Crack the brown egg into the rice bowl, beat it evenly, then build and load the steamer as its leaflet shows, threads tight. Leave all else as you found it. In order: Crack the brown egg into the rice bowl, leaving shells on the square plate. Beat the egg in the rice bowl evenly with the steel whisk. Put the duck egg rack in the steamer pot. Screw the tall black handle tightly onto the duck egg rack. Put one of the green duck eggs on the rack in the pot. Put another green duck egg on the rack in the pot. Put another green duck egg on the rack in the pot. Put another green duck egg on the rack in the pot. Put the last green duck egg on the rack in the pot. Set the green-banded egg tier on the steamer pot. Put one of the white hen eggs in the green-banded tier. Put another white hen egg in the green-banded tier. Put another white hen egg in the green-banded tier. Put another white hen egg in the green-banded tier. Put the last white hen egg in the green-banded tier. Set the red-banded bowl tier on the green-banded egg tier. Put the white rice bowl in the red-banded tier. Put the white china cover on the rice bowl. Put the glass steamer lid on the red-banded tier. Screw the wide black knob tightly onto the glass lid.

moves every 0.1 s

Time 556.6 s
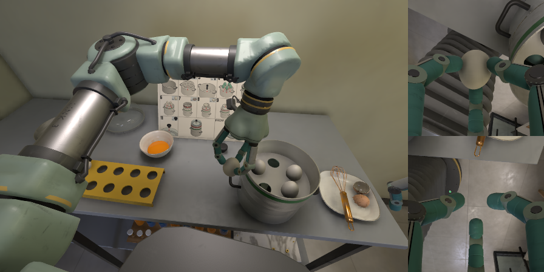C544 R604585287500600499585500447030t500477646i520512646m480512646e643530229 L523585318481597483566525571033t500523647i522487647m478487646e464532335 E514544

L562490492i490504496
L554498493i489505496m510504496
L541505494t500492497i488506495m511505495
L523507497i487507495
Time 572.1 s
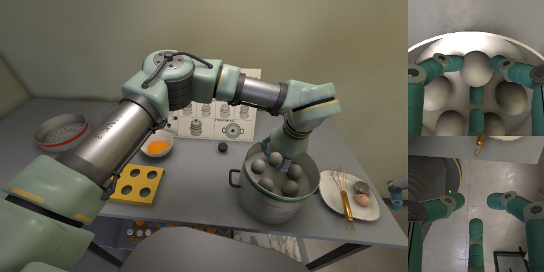C544 R604584287500600499585500447030t500477646i520512646m480512646e643530230 L557604337505597523591486538036t500527646i523488646m478488646e484537330 E514544

Lt500503500i502499500m498498500
Lt500502500m498499500
L498498499t500501500
L498490498i501499500m498499500
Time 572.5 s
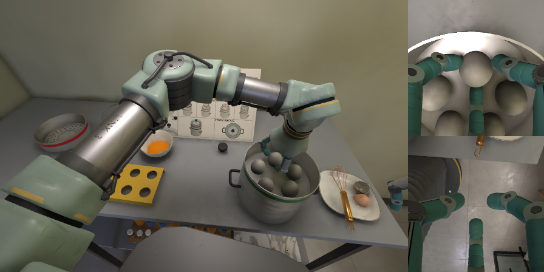C544 R604584287500600499585500447030t500477646i520512646m480512646e643530229 L557604336505597523591486538040t500529646i524487646m476487646e484537330 E514544

L497480496i501498500
L498467494m498498500
L495460493i501499500
L484459497500501500500e486476500
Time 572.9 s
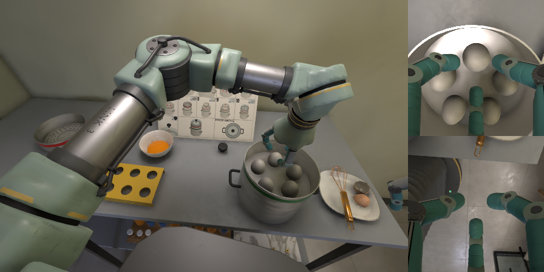C544 R604584287500600499585500447030t500477646i520512646m480512646e643530229 L556593335505597524591486538043t500529646i525485646m474485646e484531330 E514544

L469464504499503501500e472479505
L452478511498506502500e455490512
L440489515497508502500e445496514
L434500517497509502500e439501513
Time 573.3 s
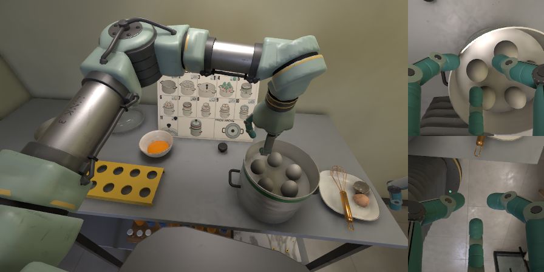C544 R604584287500600500585500447030t500477646i520512646m480512646e643530230 L543586338505597522594488533043t500529646i526485646m474485646e470526333 E514544

L433503517497509503500e439501509
L434506516497509503500
L434507516498508504500
L434509516498508504500
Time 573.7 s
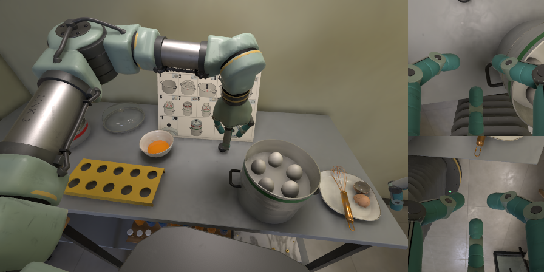C544 R604584287500600499585500447030t500477646i520512646m480512646e643530229 L518588345503598518597493522043t500529646i526485646m474485646e448526335 E514544

L434510516498508504500
L434510516498509504500
L434510517498509503500
L435510517498509503500
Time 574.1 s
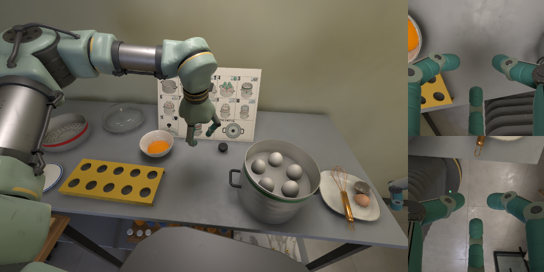C544 R605584287500600500585500447030t500477646i520512646m480512646e644530229 L495592351501599515599497511043t500529646i526485646m474485646e427528333 E514544

L434510516498509503500
L434510516498509504500
L434509516499508504500
L435509517499508504500
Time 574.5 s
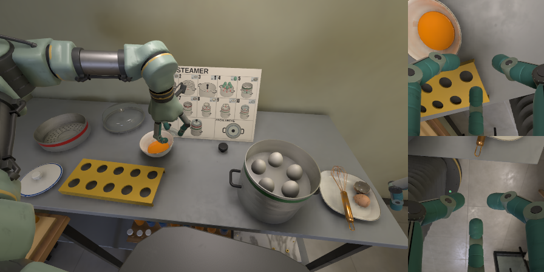C544 R605584287500600499585500447030t500477646i520512646m480512646e644530229 L472596357498599513600501501043t500529646i526485646m474485646e409530326 E514544

L435510517499508504500
L435510517498509504500
L435510516498509504500
L435509516498509503500
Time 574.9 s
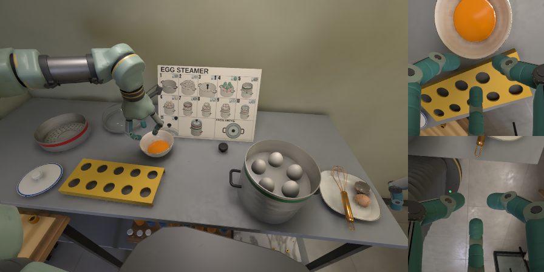C544 R605584287500600499585500447030t500477646i520512646m480512646e644530229 L450600364495599511599506490043t500529646i526485646m474485646e395532318 E514544

L435510516499509503500
L435510516499509504500
L435510516499509504500
L436510516498509504500
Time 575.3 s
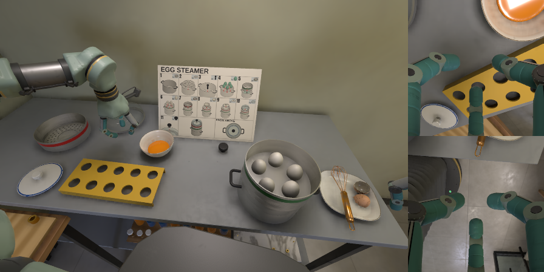C544 R605584287500600499585500447030t500477646i520512646m480512646e644530229 L427604370493599510597509479043t500529646i526485646m474485646e386535311 E514544

L436510517498508504500
L436509517499509504500
L435510516499509504500
L435509516499509504500
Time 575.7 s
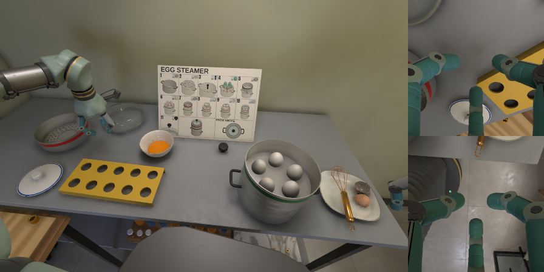C544 R605584287500600499585500447030t500477646i520512646m480512646e644530229 L404608376490599509594513468043t500529646i526485646m474485646e382538307 E514544

L435510516499508504500
L436509516499509504500
L438509516499509504500
L443508514499508503500
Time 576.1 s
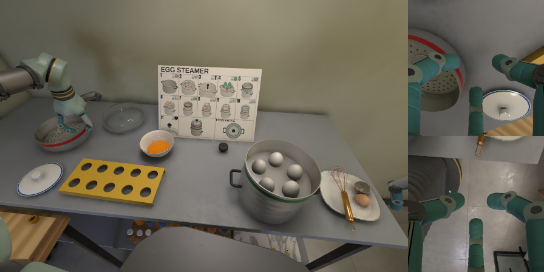C544 R605584287500600499585500447030t500477646i520512646m480512646e644530229 L385611381487599508590515460043t500529646i526485646m474485646e382541307 E514544

L452507512499507503500
L469503507
hold
hold
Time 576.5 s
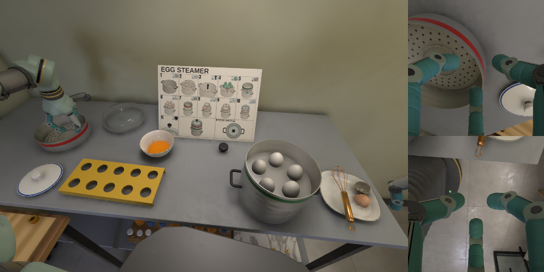C544 R605584287500600499585499447030t500477646i520512646m480512646e644530229 L371613385485599508587517454043t500529646i526485646m474485646e385543310 E514544

hold
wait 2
L501499499
L502499498
hold
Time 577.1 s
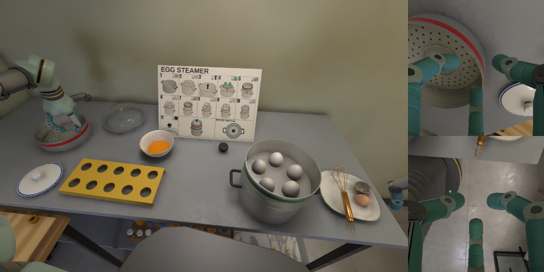C544 R605584287500600499585500447030t500477646i520512646m480512646e644530229 L372613385485599508587517454043t500529646i526485646m474485646e384543310 E514544

hold
hold
hold
Lt500496500i496502500m503502500
hold
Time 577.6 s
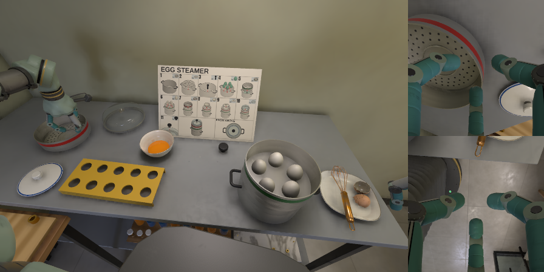C544 R605584287500600499585500447030t500477646i520512646m480512646e644530229 L372613385485599508587517454040t500527646i524486646m475486646e384543310 E514544

Lt500496500i496502500
Lt500497500i497502500m503502500
Lm503502500
Lt500498499i496502499m503502499
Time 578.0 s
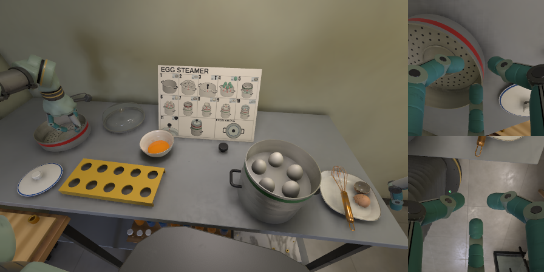C544 R605584287500600499585500447030t500477646i520512646m480512646e644530229 L372613385485599508587517454031t500524646i520488646m479488646e384543310 E514544

Lt500499500i499500500m502501500
Lt500498500i497501499m502501500
L497504500t500495499i494504498m506503498
L491514503t500499500i499501500m501500500
L488523504t500502501i502499501m499499501
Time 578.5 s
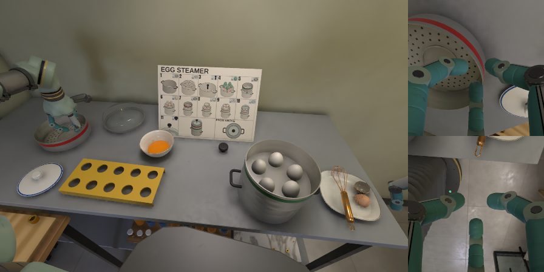C544 R605584287500600499585500447030t500477646i520512646m480512646e644530229 L371614385485599508587517454024t500520646i517490645m482490645e385544311 E514544

L490528503t500503501
L495528501
L498528499
L500524498
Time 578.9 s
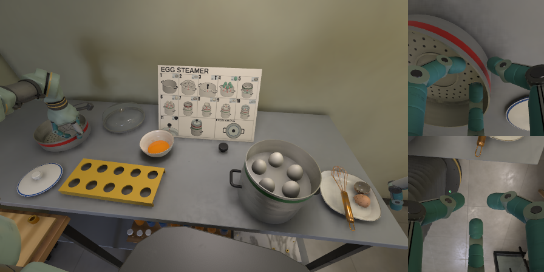C544 R605584287500600499585500447030t500477646i520512646m480512646e644530229 L368625386485599508587517454029t500523647i519489646m480489646e388550313 E514544

L502521497
L503514498
hold
hold
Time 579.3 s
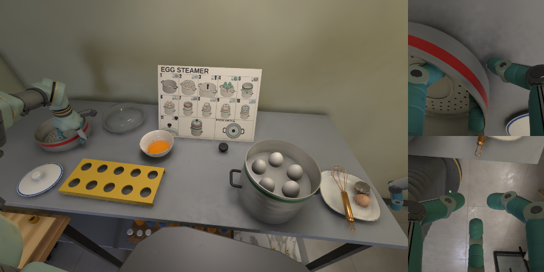C544 R605584287500600499585500447030t500477646i520512646m480512646e644530229 L369632386485599508587517454029t500523647i520489646m480488646e388553314 E514544

hold
Lt500496500i497502500m503502500
Lt500495500i496502500m504502500
Lt500495500i496502500m504503500
